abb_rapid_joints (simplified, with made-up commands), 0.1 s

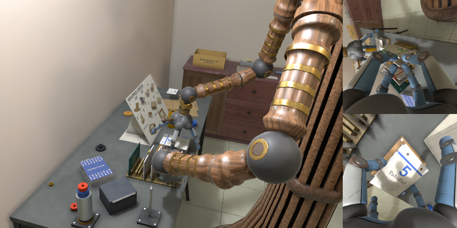R joints 89 25 -126 93 13 -72 127, 496 -194 63, 16 -3 -99, 0 -100 3, 101, tips 0 -60 179, 129 0 170, 0 60 179, -129 0 170. L joints 83 45 -133 90 95 -42 -44, 429 122 127, 0 -75 -67, -72 47 -52, 25, tips 0 22 178, 22 0 179, -1 -23 179, -22 0 179. Torso joints 711. Base. Camera 263 1052 878, 19 -87 -46, -97 -25 7
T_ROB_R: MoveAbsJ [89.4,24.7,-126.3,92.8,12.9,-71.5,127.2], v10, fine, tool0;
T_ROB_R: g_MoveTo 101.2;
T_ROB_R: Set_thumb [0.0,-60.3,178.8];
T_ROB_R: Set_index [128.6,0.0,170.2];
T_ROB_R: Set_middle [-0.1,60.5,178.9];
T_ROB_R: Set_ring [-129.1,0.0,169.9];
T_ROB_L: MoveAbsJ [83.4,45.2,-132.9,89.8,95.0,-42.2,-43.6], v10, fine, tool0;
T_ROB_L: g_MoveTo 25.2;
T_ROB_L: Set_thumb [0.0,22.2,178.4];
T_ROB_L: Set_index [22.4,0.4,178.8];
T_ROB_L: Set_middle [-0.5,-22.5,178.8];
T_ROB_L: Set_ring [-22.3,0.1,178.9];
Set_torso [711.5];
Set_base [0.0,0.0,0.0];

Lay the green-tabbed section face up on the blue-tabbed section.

T_ROB_R: MoveAbsJ [89.1,24.7,-126.3,92.4,13.2,-71.0,127.2], v30, fine, tool0;
T_ROB_R: g_MoveTo 86.3;
T_ROB_R: Set_thumb [0.0,-56.5,178.2];
T_ROB_R: Set_index [128.7,0.0,170.2];
T_ROB_R: Set_middle [-0.1,55.3,178.4];
T_ROB_R: Set_ring [-128.7,0.0,170.1];
T_ROB_L: MoveAbsJ [83.5,45.3,-133.2,90.1,94.2,-41.6,-43.1], v20, fine, tool0;
T_ROB_L: Set_thumb [0.0,21.4,178.1];
T_ROB_L: Set_index [22.7,0.5,179.0];
T_ROB_L: Set_middle [-0.5,-21.9,178.8];
T_ROB_L: Set_ring [-22.2,0.0,178.9];
Set_base [-0.1,0.0,0.0];
